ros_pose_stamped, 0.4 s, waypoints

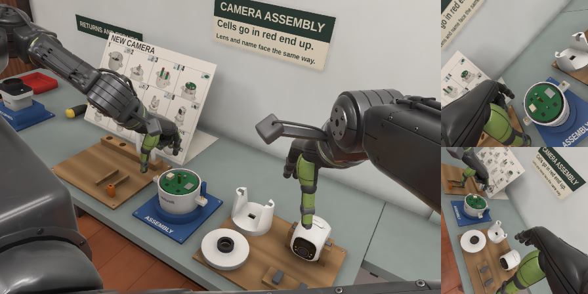R 439 -161 239, 0 -1 -100, 68 74 -1, 96, tips 15 -12 123, 21 106 124, 4 106 125, -13 107 122, -28 104 102. L 423 186 123, 3 5 -100, -100 -5 -3, 55, tips 15 3 124, 15 -90 126, 7 -44 74, -10 -41 65, -22 -39 59. Base. Camera 26 -361 608, 61 56 -55, 71 -70 7
right_pose: {position: {x: 0.4388, y: -0.1612, z: 0.2385}, orientation: {x: -0.364, y: -0.932, z: 0.003, w: 0.001}}
right_gripper: {position: 0.0960}
right_thumb: {thumb_x: 0.0149, thumb_y: -0.0120, thumb_z: 0.1231}
right_index: {index_x: 0.0211, index_y: 0.1056, index_z: 0.1242}
right_middle: {middle_x: 0.0040, middle_y: 0.1063, middle_z: 0.1253}
right_ring: {ring_x: -0.0125, ring_y: 0.1067, ring_z: 0.1216}
right_little: {little_x: -0.0281, little_y: 0.1044, little_z: 0.1022}
left_pose: {position: {x: 0.4232, y: 0.1865, z: 0.1229}, orientation: {x: -0.726, y: 0.687, z: 0.007, w: 0.030}}
left_gripper: {position: 0.0546}
left_thumb: {thumb_x: 0.0153, thumb_y: 0.0027, thumb_z: 0.1244}
left_index: {index_x: 0.0153, index_y: -0.0903, index_z: 0.1257}
left_middle: {middle_x: 0.0066, middle_y: -0.0435, middle_z: 0.0744}
left_ring: {ring_x: -0.0097, ring_y: -0.0407, ring_z: 0.0654}
left_little: {little_x: -0.0215, little_y: -0.0393, little_z: 0.0595}
base: {forward: 0.0000, left: 0.0000, turn_left: 0.000}

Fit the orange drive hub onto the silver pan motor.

right_pose: {position: {x: 0.4375, y: -0.1587, z: 0.2395}, orientation: {x: -0.364, y: -0.932, z: 0.004, w: 0.000}}
left_pose: {position: {x: 0.3994, y: 0.2434, z: 0.1312}, orientation: {x: -0.513, y: 0.858, z: 0.004, w: 0.008}}
left_gripper: {position: 0.0285}
left_thumb: {thumb_x: 0.0152, thumb_y: -0.0174, thumb_z: 0.1245}
left_index: {index_x: 0.0153, index_y: -0.0738, index_z: 0.1257}
left_middle: {middle_x: 0.0067, middle_y: -0.0435, middle_z: 0.0740}
left_ring: {ring_x: -0.0097, ring_y: -0.0407, ring_z: 0.0655}
left_little: {little_x: -0.0213, little_y: -0.0389, little_z: 0.0594}
base: {forward: 0.0001, left: 0.0002, turn_left: 0.000}
